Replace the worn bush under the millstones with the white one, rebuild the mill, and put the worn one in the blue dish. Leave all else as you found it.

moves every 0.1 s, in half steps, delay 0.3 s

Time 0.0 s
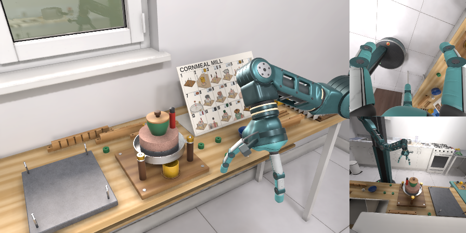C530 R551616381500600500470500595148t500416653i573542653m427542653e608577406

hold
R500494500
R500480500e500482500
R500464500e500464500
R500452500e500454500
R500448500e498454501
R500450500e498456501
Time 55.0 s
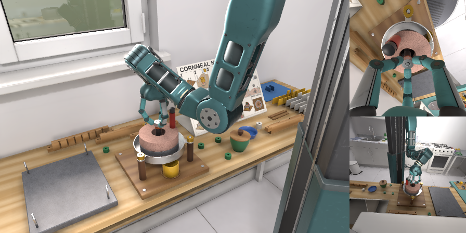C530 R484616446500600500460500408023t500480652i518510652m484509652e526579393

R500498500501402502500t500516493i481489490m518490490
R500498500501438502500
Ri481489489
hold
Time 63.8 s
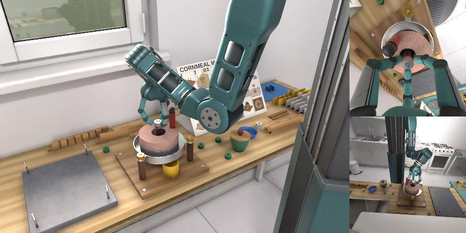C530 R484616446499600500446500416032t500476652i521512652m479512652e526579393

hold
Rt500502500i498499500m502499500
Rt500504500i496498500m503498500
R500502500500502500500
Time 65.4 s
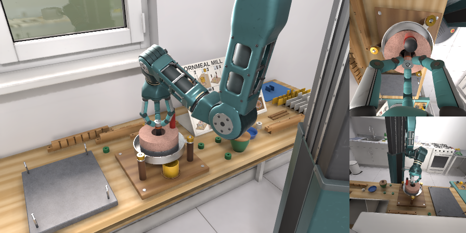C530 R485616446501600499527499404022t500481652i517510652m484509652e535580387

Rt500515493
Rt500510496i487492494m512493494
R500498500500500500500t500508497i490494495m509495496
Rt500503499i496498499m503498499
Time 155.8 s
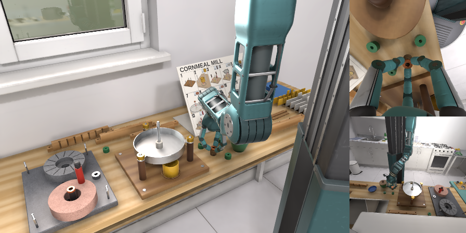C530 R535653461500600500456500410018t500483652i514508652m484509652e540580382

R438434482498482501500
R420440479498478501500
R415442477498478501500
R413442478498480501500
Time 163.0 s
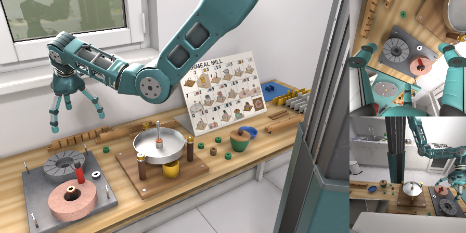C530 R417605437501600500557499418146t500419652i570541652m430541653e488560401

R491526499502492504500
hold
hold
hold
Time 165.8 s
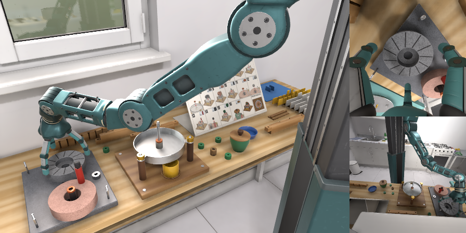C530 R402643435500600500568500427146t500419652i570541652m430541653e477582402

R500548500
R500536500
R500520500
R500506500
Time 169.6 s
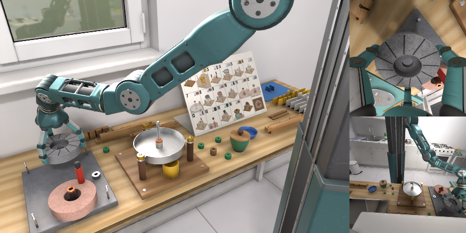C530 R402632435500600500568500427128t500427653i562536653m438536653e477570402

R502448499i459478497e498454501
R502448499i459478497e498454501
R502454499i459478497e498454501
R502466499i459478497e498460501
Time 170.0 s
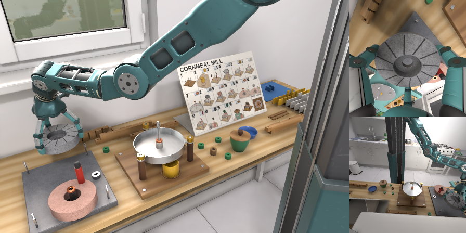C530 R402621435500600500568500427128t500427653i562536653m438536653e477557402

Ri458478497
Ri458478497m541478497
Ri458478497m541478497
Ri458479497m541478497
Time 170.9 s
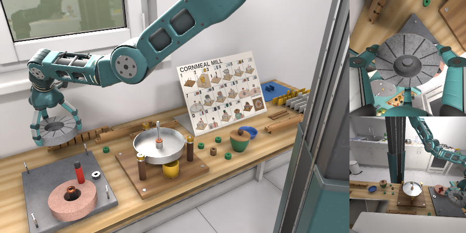C530 R402616435500600500568500427128t500427653i562536653m438536653e477550402

R589472511500522500500i458479497m541478497
R607482512500524500500i458479497m541478497
R607482512500524500500i458479497m541478497
R607484512499524498500i458479497m541478497
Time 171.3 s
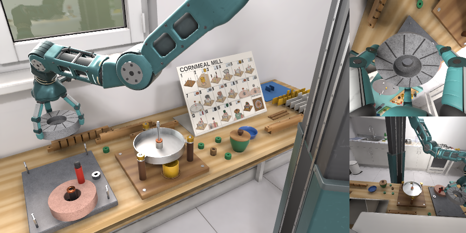C530 R407610436500600500561500421128t500427653i562536653m438536653e482555401

R605484513499526498500i458479497m541478497
R602486512499526498500i458479497m541478497
R604486511499524498500i458479497m541478497
R607486512499524498500i458479497m541478497
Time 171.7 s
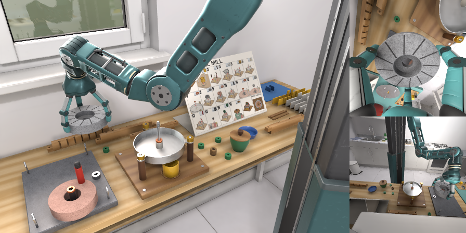C530 R433607439500600500544500410128t500427653i562536653m438536653e502570399

R607486512500524500500i458479497m541478497
R605486513502524499500i458480497m541478497
R605488513501524497500i458480497m541478497
R602490512499526498500i458480497m541478497
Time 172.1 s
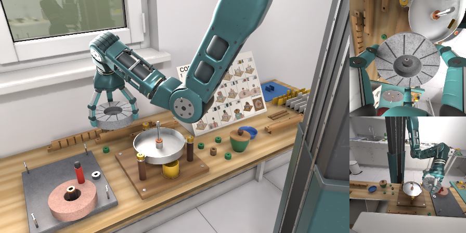C530 R452605442500600500529500404128t500427653i562536653m438536653e512574397

R597496510499526498500i458480497m541478497
R568508508499520498500i458480497m541478497
R536520504501514497500i458480497m541478497
R512518502502508499500i458480497m541478497
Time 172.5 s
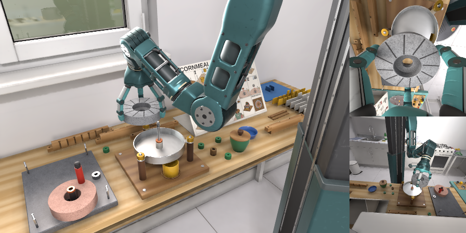C530 R475604445499600500511500401128t500427653i562536653m438536653e524578394

R502508499i458480497m541478497
Ri458480497m541478497
Ri457480497m541478497
Ri457480497m541478497
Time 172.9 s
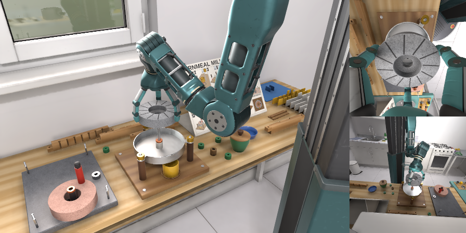C530 R485609446500600500499500400128t500427653i562536653m438536653e530579391

Ri457480497m541478497
Ri457480497m541478497
Ri457480497m541478497
Ri457480497m541478497
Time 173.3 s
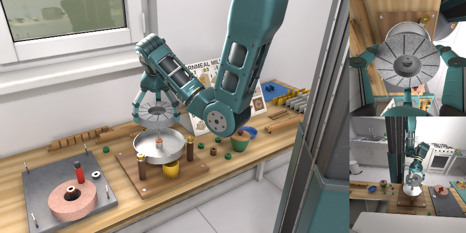C530 R484609446500600500499500400128t500427653i562536653m438536653e530579391

Ri457480497m541478497
Ri457481497m541478497
Ri457481497m541478497
Ri457481497m541478497
R501494497i457481497m541478497
R501500497i457481497m541478497
R503512497i457481497m541478497
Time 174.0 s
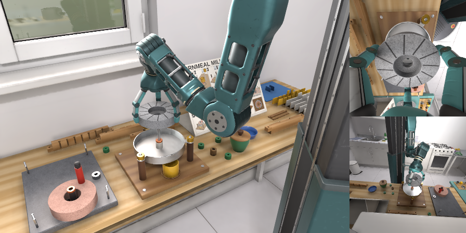C530 R484609446500600500499500400128t500427653i562536653m438536653e530579391

R503528497i457481497m541479497
R501542497i457481497m541479497
R501548497i457481497m541479497
R502550499i457481497m541479497
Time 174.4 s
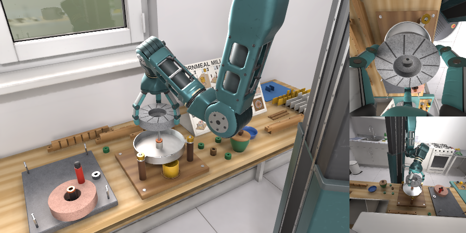C530 R485613446500600500499500400128t500427653i562536653m438536653e532580389

R502548499i457481497m541479497
R500540500i457481497m541479497
R500530500i457481497m541479497
R501520497i457481497m541479497
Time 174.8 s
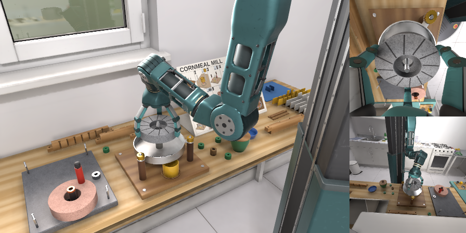C530 R485624446500600500499500400128t500427653i562536653m438536653e534580387

R501514497i457481497m541479497
R502512499i457481497m541479497
R502510499i457481497m541479497
Ri457482497m542479497
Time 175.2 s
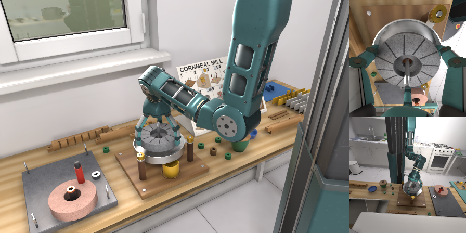C530 R484632446500600500499500400128t500427653i562536653m438536653e535580386

Ri457482497m542479497
Ri457482497m542479497
Ri457482497m542479497
R500496500i457482497m542479497
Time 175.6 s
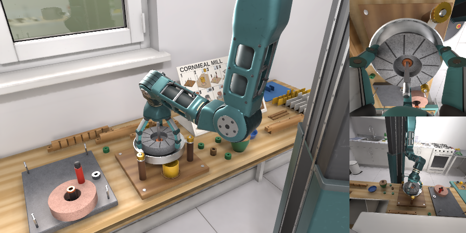C530 R485634446500600500499500400128t500427653i562536653m438536653e536580386

R500502500i457482497m542479497
R500508500t499530501i457482497m542478497
R502510499t499530501i457482497m542478497
R502508499t499530501i457482497m542478497
R502506499t499530501i457482497m542478497
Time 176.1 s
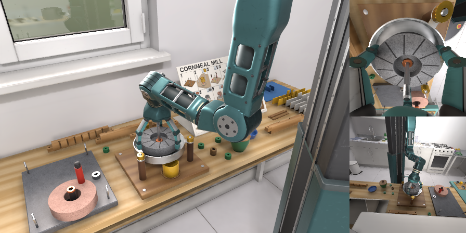C530 R484635446500600500499500400128t500427653i562536653m438536653e536580386

R500502500t499530501i457482497m542478497
Rt499530501i457482497m542478497
R499496498t499530501i457482497m542478497
Rt499530501i457482497m542478497
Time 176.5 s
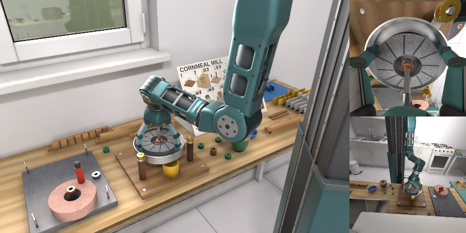C530 R485638446500600500499500400128t500427653i562536653m438536653e536580386

Rt499530501i456482497m542478497
R502502499t500517502i475490502m524488502
R502502499500502500500t500502500i498499500m502499500
Rt500499500i501500500m499500500
Rt500499500i501501500m499501500
Rt500499501i501501501m499501501
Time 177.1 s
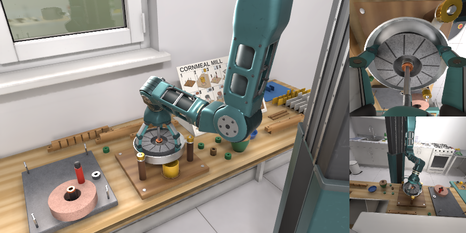C530 R485638446500600500499500400129t500426653i563536653m437536653e536580386

Rt500498501i502501501m499501501
R499500498t500498500m499501500
Rm499500500
R500498500
Ri501500500
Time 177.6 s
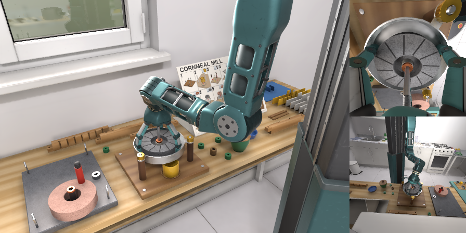C530 R485638446500600500498500400136t500423654i566538653m435538654e536580386

R500486500i501501499m499501499
R500460500
R500436500
R500420500m499501500
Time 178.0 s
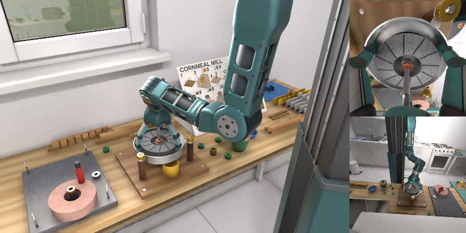C530 R485638446500600500498500400137t500422653i566538654m434538653e536580386

R500414500
R500412500
R487422490499496498500
R463446472499488498500
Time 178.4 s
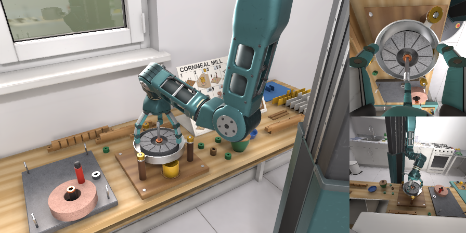C530 R485626446500600500498500400139t500422653i567539653m433539653e535580387

R440472454499482498500
R424496443498482501500
R417510435498484501500
R416514433498484501500
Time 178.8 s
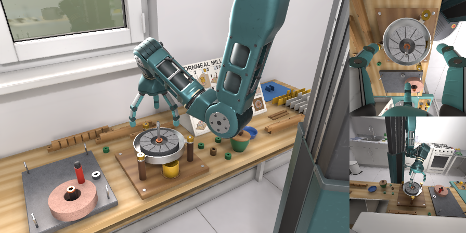C530 R480609442500600501504501400139t500422653i567539653m432539653e529579390

R417512435500482500500
R415512436498482501500
R415512436498484501500
R417512435499484503500
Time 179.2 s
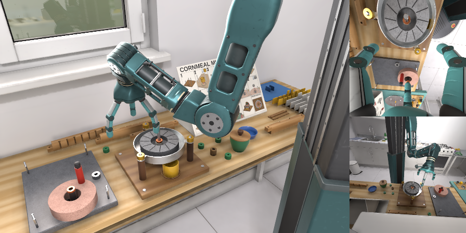C530 R464610429500600500515500401139t500422653i567539653m432539653e523578389

R417512435499482503500
R416512433498482501500
R417514435500482500500
R417518437501482502500
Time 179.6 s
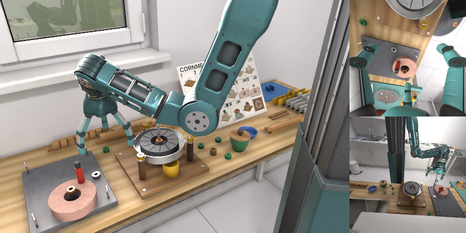C530 R446613415500600500528500404139t500422653i567539653m432539653e513576387

R433522448499484503500
R461530469499488503500
R484530487
R497518497498496501500
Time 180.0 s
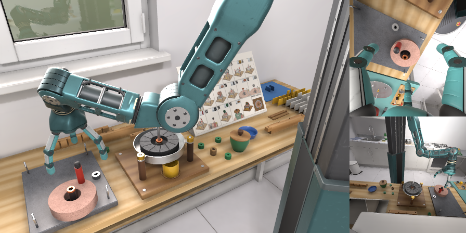C530 R426617399501600501542500409139t500422653i567539653m432539653e497569382

R501506502
hold
hold
hold
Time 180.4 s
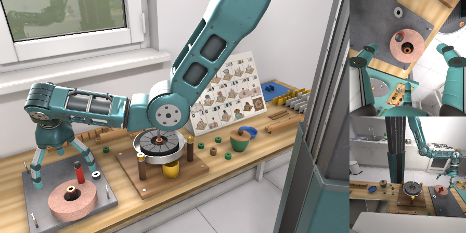C530 R423622396500600500546500411139t500422653i567539653m432539653e496568382

R500528500t500496500i504502500m496502500
R500558500
R501578502
R498584501
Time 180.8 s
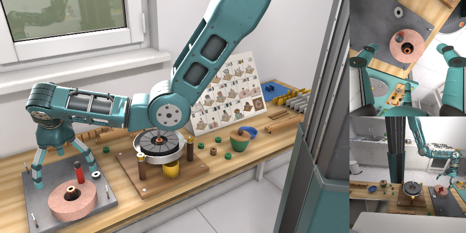C530 R423622396500600500546500411139t500422653i567539653m432539653e497569382

R500584500
R500578500
R500560500
R500538500
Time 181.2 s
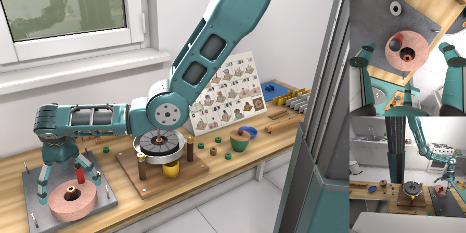C530 R423638396501600499546499411148t500418653i571541653m428541653e495568382

R500518500
R500506500
hold
hold
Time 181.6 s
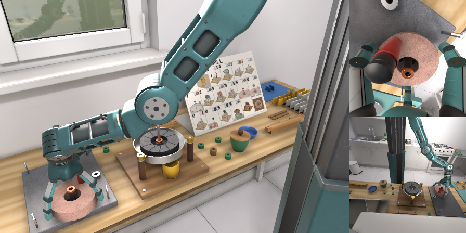C530 R423651396501600500546499411148t500418653i571541653m428541653e490564382

Rt500502500i498499500m502499500
Rt500504500i496498500m504498500
Ri496498500
Rt500503500i496498500m503498500
Rt500502500i496498500m503498500
Rt500502500i496498500m503498500
Rt500502499i497498499m503498499
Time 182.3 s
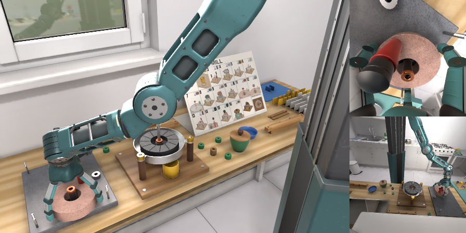C530 R423652396500600500546500411138t500423653i566538653m433539653e490564382

Rt500503499i497498499m503498499
Rt500503500i501500500m499501500
Rt500500501i498499501m502499501
Rt500513503i480489503m520488503
Rt500528502i462478499m538478500
Rt500539499i450471493m550471494
R500498500
R500494500i452472493
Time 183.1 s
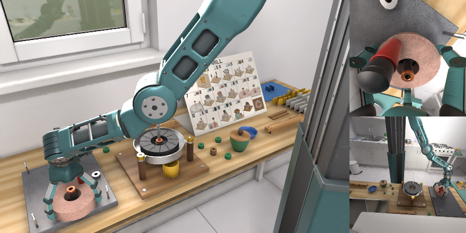C530 R423652396500600500546500411129t500426653i562536653m437537653e490564382

R500480500
R500462500501502502500t500537499
R496430502501508502500
R504402505501516502500
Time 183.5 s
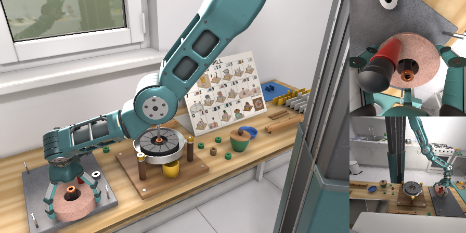C530 R423651396501600499546499411127t500428653i561535653m437536653e490564382

R523398519501522502500
R547408535500524500500
R564420549499526498500
R569426556500526500500
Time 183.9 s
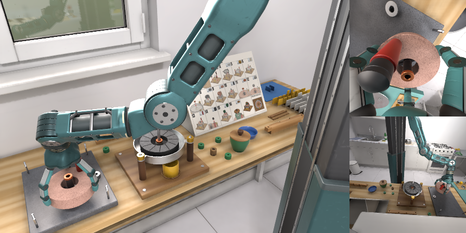C530 R423637397499600500539500408127t500428653i561535653m437536653e495568382

R571430557500524500500
R571432555500524500500
R573434556501524497500
R573436556501524497500
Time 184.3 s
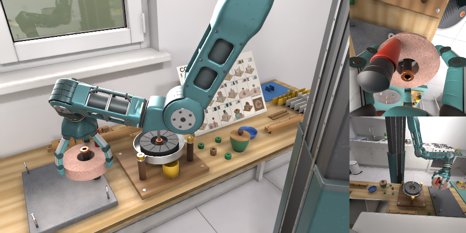C530 R437622408499600500521500402127t500428653i561535653m437536653e505573385

R575440560502526499500
R578448563500526500500
R583458565500526500500
R586470566502526499500
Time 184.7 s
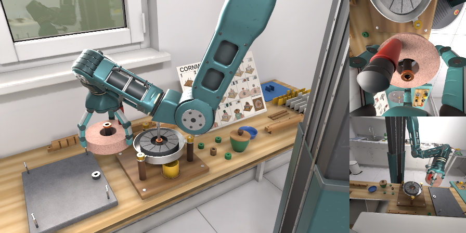C530 R454608421500600500500500400127t500428653i561535653m437536653e514576389

R586480566502526499500i452472493m549470494
R583490565501524497500i452472493m549470494
R573500556501522497500i452471493m548470494
R560510546502522499500i452471493m548470494
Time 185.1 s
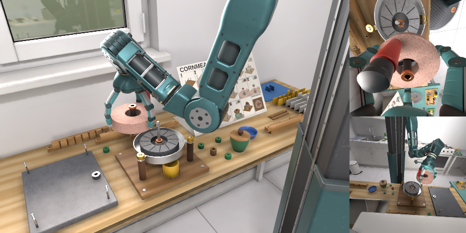C530 R470603434499600499483499401127t500428653i561535653m437536653e518577392

R536516529502516499500i453471493m548470494
R513516510502510499500i453471493m548470494
R503510501i453471493m548470494
Ri453471493m548470494
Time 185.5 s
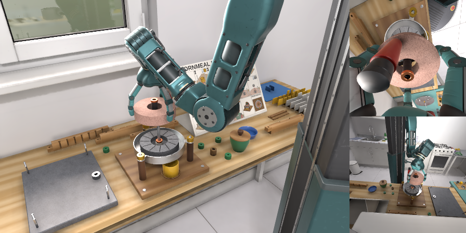C530 R484605445500600499467499406127t500427653i561535653m437536653e524578394

R500494500i453471493m548470494
Ri453471493m548470494
Ri453471493m548470494
Ri453471493m548470494
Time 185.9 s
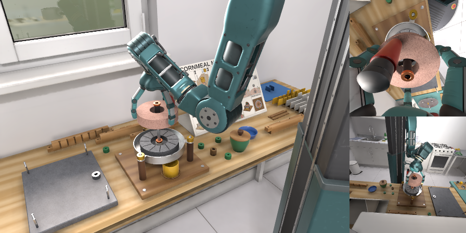C530 R485608446500600500465500406127t500428653i561535653m437536653e526579393

R501494497i453471493m548470494
R500498496i453471493m548470494
R502504495i453471493m548470494
R503506497i453471493m548469494
R502508499i453471493m548469494
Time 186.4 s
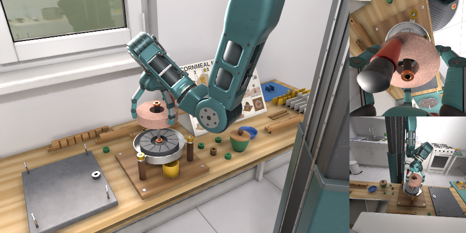C530 R484608446500600500465500406127t500428653i561535653m437536653e526579393

R502510499i453471493m548469494
R502508499i453471493m548469494
R502502499i453471493m548469494
Ri453471493m548469494
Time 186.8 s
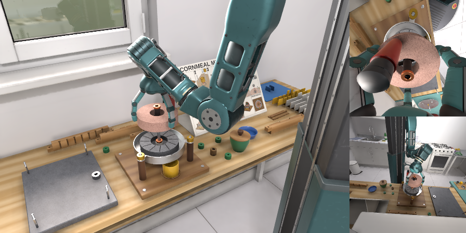C530 R485611446500600500465500406127t500428653i561535653m437536653e527579392

R501492497i453471493m548469494
Ri453471493m548469494
R502494499i453471493m548469494
R502506499i453471493m548469494
R502520499i453471493m548469494
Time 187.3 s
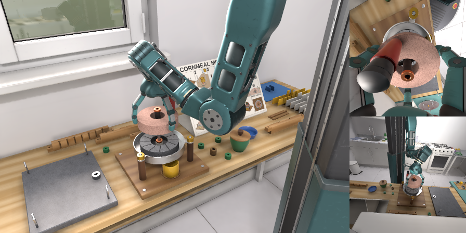C530 R485613446500600500465500406127t500427653i561535653m437536653e528579392

R501528497i453471493m548469494
R501528497i453470493m548469494
R501528497i453470493m548469494
R501528497i453470493m548469494
